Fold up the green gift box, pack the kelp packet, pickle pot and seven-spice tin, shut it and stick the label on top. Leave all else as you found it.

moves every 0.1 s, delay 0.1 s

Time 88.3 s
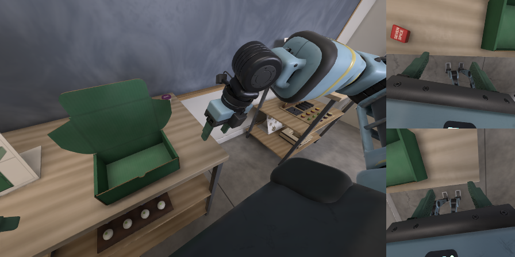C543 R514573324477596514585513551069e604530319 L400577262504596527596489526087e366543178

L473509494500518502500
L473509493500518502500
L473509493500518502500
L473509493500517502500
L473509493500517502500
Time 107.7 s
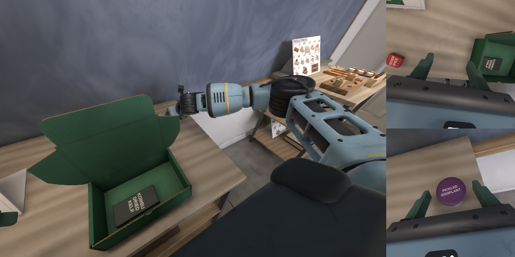C543 R475595392462564567587500549088e567545334 L407572263500596527588487546069e365539186

R506471490e512483498
R505482493
hold
hold
hold
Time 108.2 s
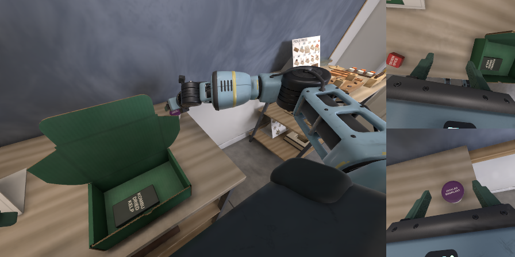C543 R476589389462564567587500549088e570540333 L407572263500596527588487546069e365539186

R499501501494498496500
R499502502488497492500
R499501503487496491500
R499502502487496491500
R499501502486496491500
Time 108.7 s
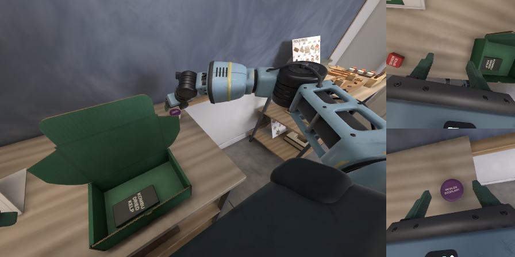C543 R476590390468580552584499554088e564537334 L407572263500596527588487546069e365539186

R498501502486495491500
R498501502487495491500
R498502502488496492500
R499501501492498495500
hold
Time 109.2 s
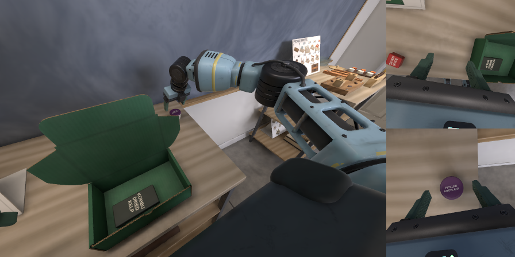C543 R475590391477593530580500560088e552537334 L407572263500596527588487546069e365539186

R500500500
hold
R500504501e499499500
R498521502e497506500
R497537503e493516501
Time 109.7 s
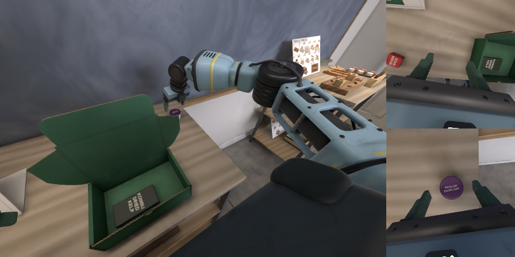C543 R475594392477593530580500560088e551538334 L407572263500596528588487546069e365539186

R497536503
R497522503
R499510501
hold
hold
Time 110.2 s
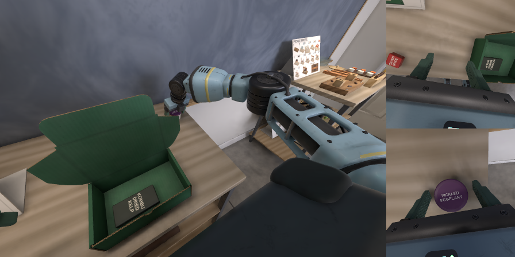C543 R474605393478593530580500560088e549544334 L407572263500596528588487546069e365539186

R500500500500500500460
R500500500500500500460
R500500500500500500460
R500500500500500500460
R500500500500500500460
R500500500500500500490
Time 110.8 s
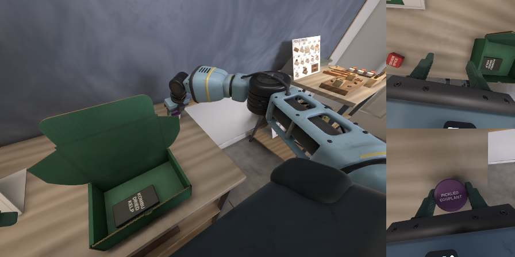C543 R474605393478593530580500560059e549544334 L407572263500596527588487546069e365539186

R500498500500500500490
R501487498500500500490
R503474496
R504468495
R503471495
R502482498
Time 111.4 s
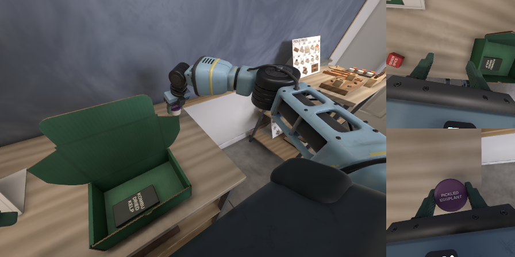C543 R475593391477593530580500560059e552538334 L407572263500596528588487546069e365539186

hold
hold
hold
R510491482e519489500
R521482465500501500500e539481498
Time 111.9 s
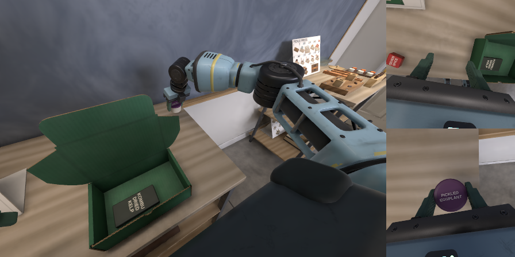C543 R477590388478593530580500560059e556535333 L407572263500596527588487546069e365539186

R527478459e544481496
R527479459
R525480459499501500500
R525479459
R526479459500502499500e531488490
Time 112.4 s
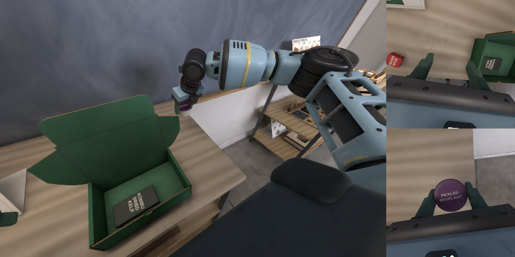C543 R490579365477592531581500559059e577528330 L407572263500596527588487546069e365539186

R526479459e529488489
R525479459499501500500e528490488
R525479460499501500500
R526479460
R526479459499501500500
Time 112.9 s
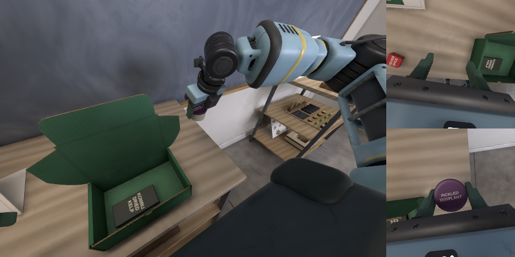C543 R504567343478592531582500557059e592523323 L407572263500596528588487546069e365539186

R525479459499502500500
R524479459e518492487
R519482458500501499500
R510487459e501495498
R488501469499501500500e479494509
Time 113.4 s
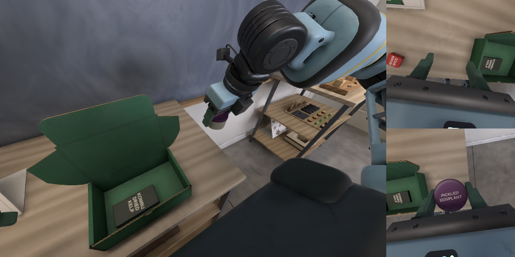C543 R514558321479592532583500555059e600520319 L407572263500596528588487546069e365539186

R465515481499502500500e458488517
R454522488e447489519
R453522489e445493516
R454521489500501501500e445495512
R455522489e443498508
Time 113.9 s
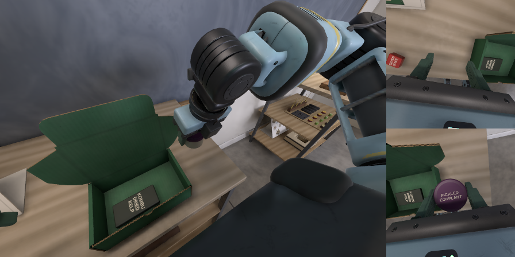C543 R492568313481593532585500553059e573515327 L407572263500596527588487546069e365539186

R454522489500501500500e444501506
R453522489e444503502
R454522490
R458520490500500501500
R473512494
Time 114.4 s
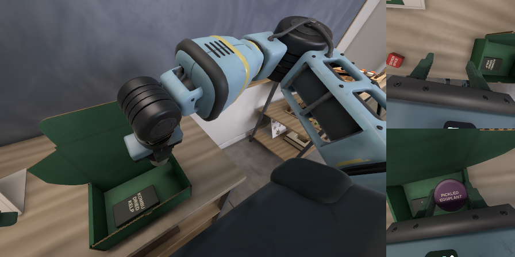C543 R468580308481593532585499552059e544518328 L407572263500596527588487546069e365539186

R490504498
hold
hold
R500519502
R499538503
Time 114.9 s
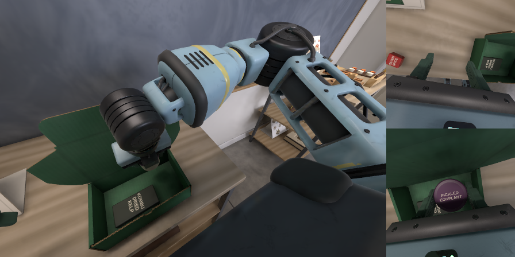C543 R465585308481593532585500552059e541521329 L407572263500596528588487546069e365539186

R500545502e492522504
R500541501e492519503
R500531499
R500519499
R501508500
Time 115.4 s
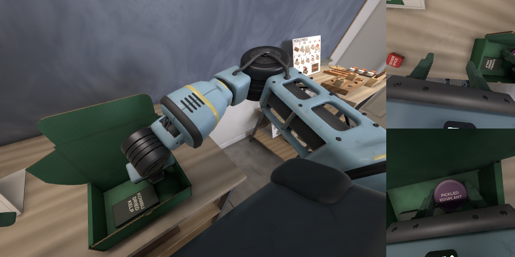C543 R465603308481593532585500552059e538530330 L407572263500596528588487546069e365539186

hold
R500500500
hold
R500500500500500500511 L498502497500501500497
L487511485499504502497
L476520471498508504500
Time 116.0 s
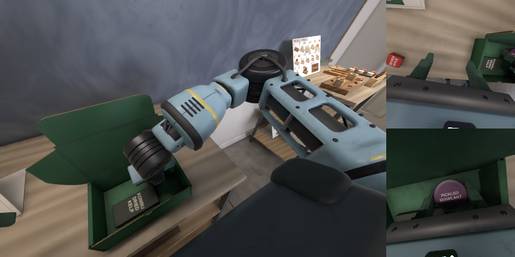C543 R465604308481593532585500552069e538531330 L406573262500596527589487545066e365540182

L471523464497510504500
R500496499 L470524463497511504500
R502479497 L470525463497511504500
R504461494 L471524463497510504500
R506453493499500500500e511473496 L471523463497509504500
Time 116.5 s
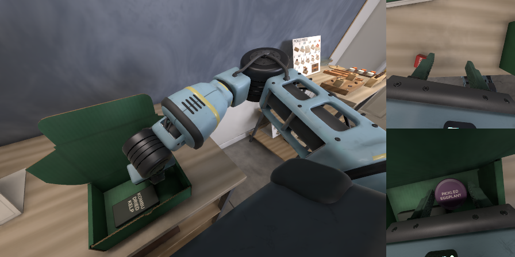C543 R466595306480593532585500552070e539526330 L389587241498597522597496525066e373544153

R510454494498500500500e518473497 L472522466498507504500
R521462500497500501500e530480499 L483514479499504502500
R532471505495499501500e545488502 L495505493499501501500
R540478510495499501500e554497503
R544484513495499500500e558504501
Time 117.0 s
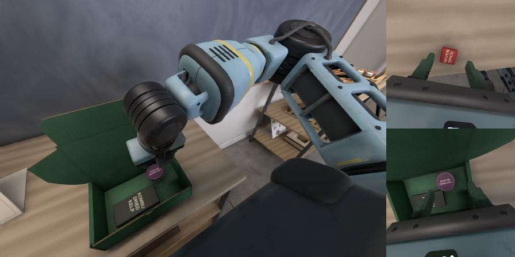C543 R477577306478594526585505553070e559518330 L381594232496598521598500519066e379544143

R545487513495499500500e561507497
R545487512495499501500e560510492
R544487512495499501500e559511488
R545488513495499500500
R545487513496500500500
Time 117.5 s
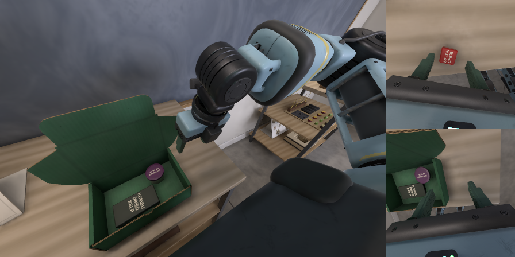C543 R502570313476596517583511554070e591524324 L381594232496598521598500519066e379544143

R542488512497500500500
R526492507
hold
hold
hold
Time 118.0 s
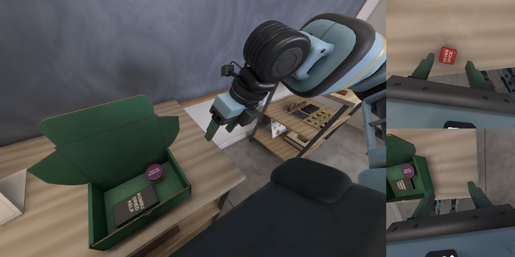C543 R516566316476596514583513554070e604528318 L381594232496598520598500519066e379544143

hold
R501500500
hold
L500500500
hold
hold
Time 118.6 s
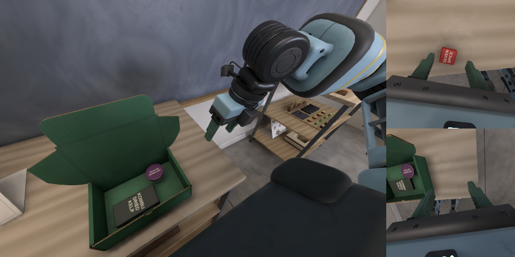C543 R516566316476596514583513554070e604528318 L381594232496598520598500519066e379544143

L498517501
L495533502
L496531502
L499519501
L500509500
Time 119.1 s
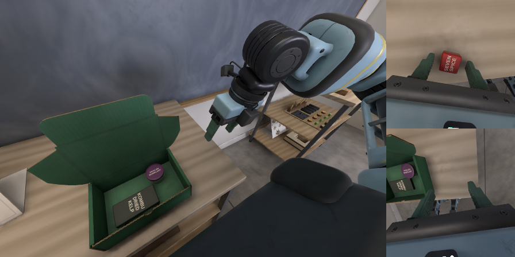C543 R516566316476596514583513554070e604528318 L380606232496598520598500519066e378544144

hold
hold
L500499500500500500460
L500499500500500500460
L500500500500500500460
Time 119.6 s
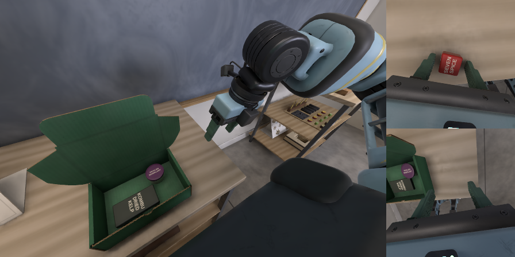C543 R516566316476596514583513554070e604528318 L380606232496598520598500519047e378544144

L500500500500500500460
L500500500500500500490
L500500500500500500490
L500498500500500500490
L500487499e501503496
L500475498
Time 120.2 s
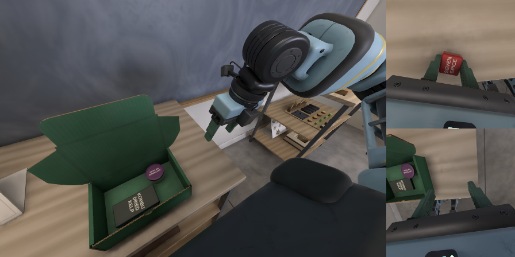C543 R516566316476596514583513554070e604528318 L380604232496598520598500519039e378544143

L501470497
L501471496
L501482498
hold
hold
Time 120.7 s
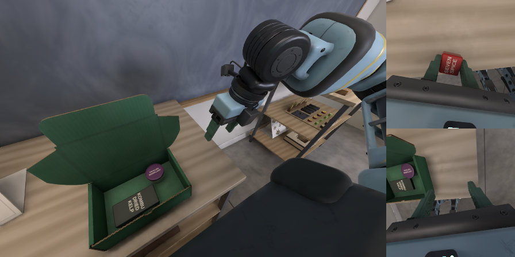C543 R516565316476596514583513554070e604528318 L380592231496598520598500519039e379544142

hold
hold
hold
L515495515500497500500
L531491530500495500500
L538489537500494500500
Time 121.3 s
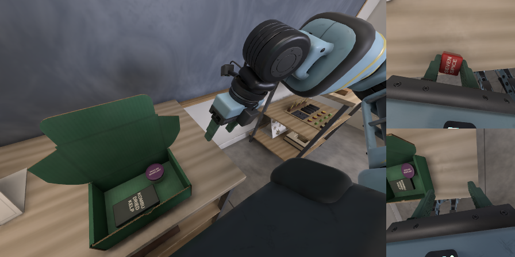C543 R516565316476596514583513554070e604528319 L387591237495598520597500523039e374544151

L538489537500494499500
L537489537500494499500e479497561
L537489536500494500500e485493566
L537489536500494500500
L537491536501494499500
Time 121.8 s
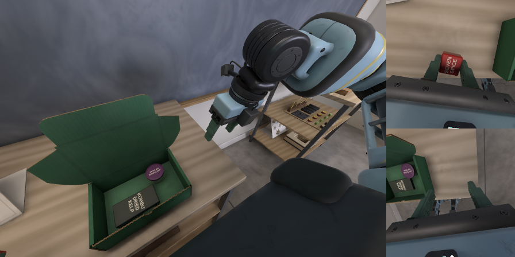C543 R516565316476596514583513554070e604528318 L407584257492598519594501534039e365542186

L537494537501493499500
L538497537500493500500
L538498537500494500500e514493563
L538499537501494499500e519491557
L538500536501494499500
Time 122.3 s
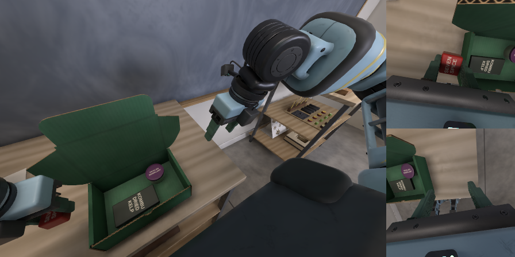C543 R516565316476596514583513554070e604528318 L428583277490598518589500546039e371539221

L538500536500494500500
L537499537500496500500
L535500535500498500500
L522500521501499500500
hold
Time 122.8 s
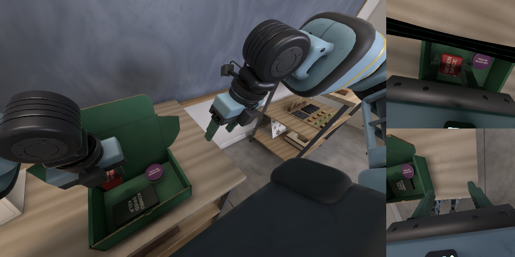C543 R516565316476596514583513554070e604528318 L446583294489598517586501552039e386538244

hold
L498500499500500499500
L500503501
L499519502
L497537503
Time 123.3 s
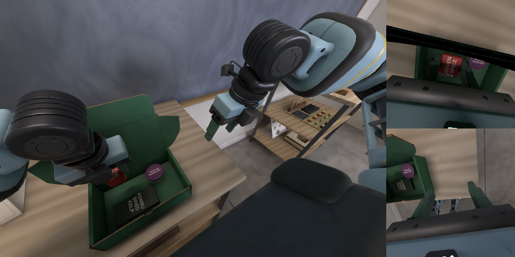C543 R516565316476596514583513554070e604528318 L446586295489598518586500552039e386540244

L498545502e498522499
L499542500e499519499
L500531499
L500519500
R500500500 L500509500
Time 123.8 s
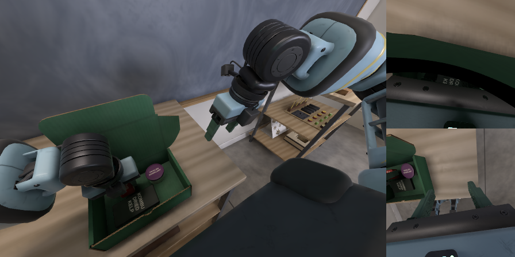C543 R516565316476596514583513554070e604528318 L446605295489598518586500552039e386550244

hold
hold
L500502500500500500511
hold
hold
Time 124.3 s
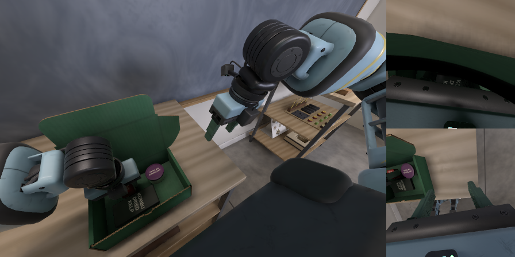C543 R516565316476596514583513554070e604528318 L446606295489598518586500552050e386550244

hold
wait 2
L501488499
L502467497
L502452495
L501449495e501469499
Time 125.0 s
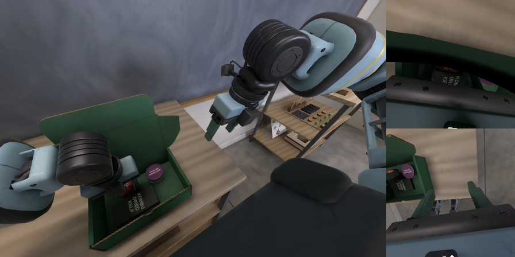C543 R516565316476596514583513554070e604528318 L446596294489598518586500552050e386544244

L498453494500503500500
L494459493501507499500
L491466492502512499500
L488470492503516499500
L487472492504517499500
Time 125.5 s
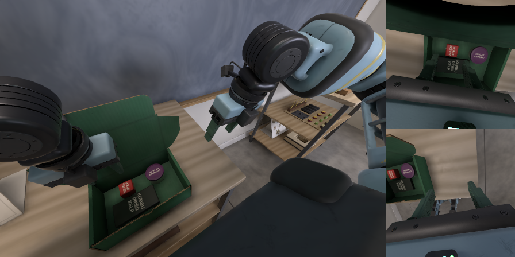C543 R516566317476596514583513554070e604528318 L443574291493597522592498540050e381534237

L487472492504517499500
L487472492504517499500
L486473493504517499500
L486473493504518499500
L486473492504518499500
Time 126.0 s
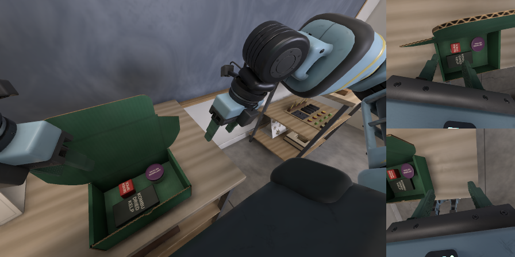C543 R516566317476596514583513554070e604528318 L436558286504595530600493507050e374532225

L484475495504517499500
L480478500504517499500
L477484507503517499500
L475491513503517499500e496504491
L474496517504517499500
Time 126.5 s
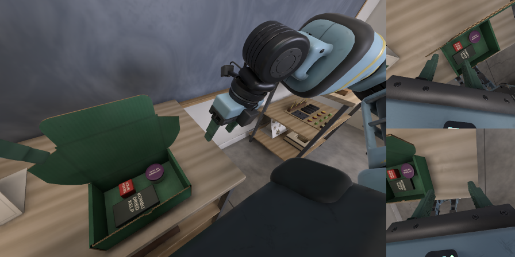C543 R516566317476596514583513554070e604528318 L426547287517593533596491474050e371533217

L474498519505517499500
L475500520504518499500
L475501520504518499500
L475501520504517499500
L475500519505517500500
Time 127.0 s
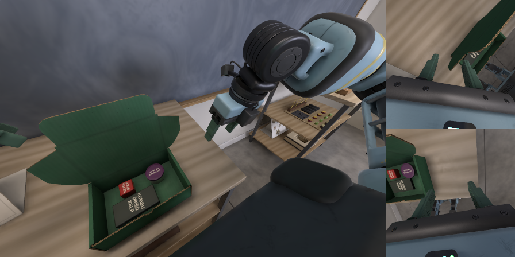C543 R516565316476596514583513554070e604528318 L412546297531590531582491443050e371538219

L475500519505517500500
L475500519504517499500
L475501520504517499500
L475500520504517500500
L474500521503514500500
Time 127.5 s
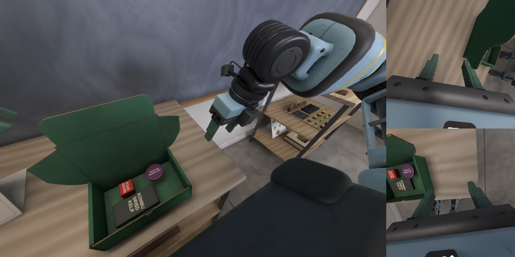C543 R516565316476596514583513554070e604528318 L398546308543586526558495419050e375538229

L472500523502508500500
L472500522501503500500
L483500513501501501500
hold
L499500500
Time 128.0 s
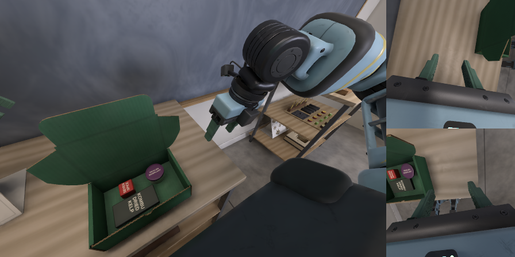C543 R516566316476596514583513554070e604528318 L386546317547585523548497412050e382533238

hold
B499500500
B492498501
B478494503
B464490505
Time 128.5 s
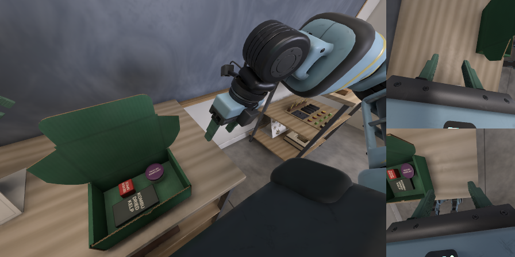C543 R516566316476596513583513554070e606528316 L386547317546586523549497413050e384533236

B453488506
B447486507
B446486507
B451487506
B461490505
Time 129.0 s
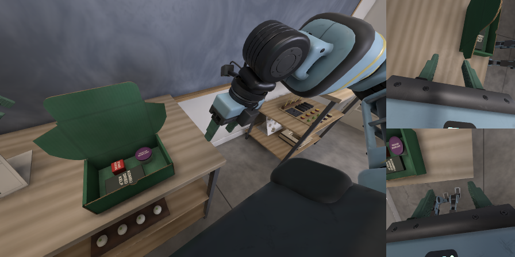C542 R516565317476596514583513554070e604528319 L386546317546586523549498413050e382533239

B474493503
B489497502
hold
hold
hold
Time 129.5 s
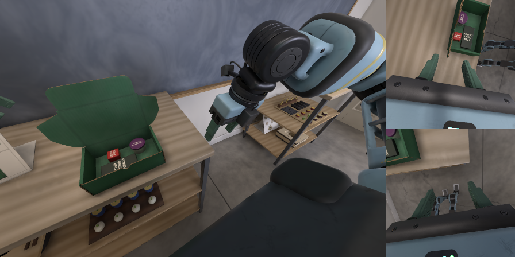C543 R516566316476596514583513554070e604528318 L386546317546586523549498413050e382533238

hold
hold
hold
hold
hold
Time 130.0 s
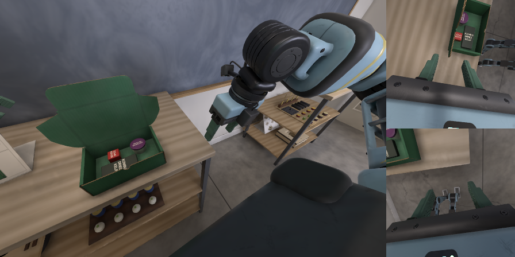C543 R516566316476596514583513554070e604528318 L386546317546586523549498413050e382533238

hold
R490496506501492501480 L500512499
R479492513502484502500 L500524499
R474491517502482503500 L499529500
R475491516502482503500 L500526500
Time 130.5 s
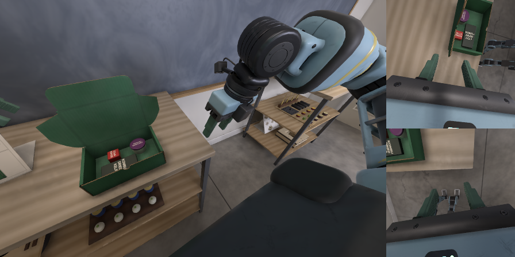C543 R510563320472595511574513566050e599527321 L386553317546586523549498413050e380539236

R476491515502482503500 L501515499
R476490516502482504500 L501504499
R476490516502481504500
R476491515503481503500e483497507
R476491515503482503500e480496507
